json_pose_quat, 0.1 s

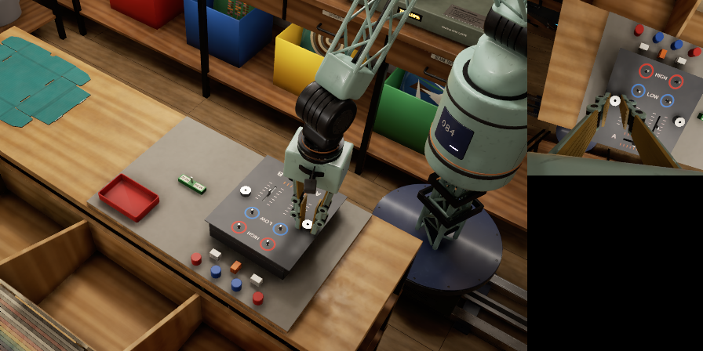R 736 137 100, 0 0 -100, 60 -80 0, 25. Base. Camera 1253 761 1154, -35 -56 -75, -87 49 4
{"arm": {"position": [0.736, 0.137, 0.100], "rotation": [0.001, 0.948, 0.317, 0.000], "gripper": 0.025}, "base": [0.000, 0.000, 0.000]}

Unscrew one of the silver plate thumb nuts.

{"arm": {"position": [0.737, 0.136, 0.101], "rotation": [0.001, 0.875, 0.485, 0.000], "gripper": 0.000}}
